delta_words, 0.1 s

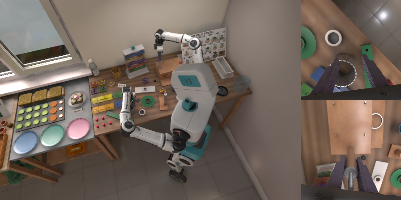R 20 1161 1199, -1 100 0, 9 0 -100, 26. L -218 1263 730, 0 100 0, -37 0 -93, 57. Base. Camera 1391, -5 84 54, 100 5 0

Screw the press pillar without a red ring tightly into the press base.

R cw 18 close 7 L right 0 B500500500
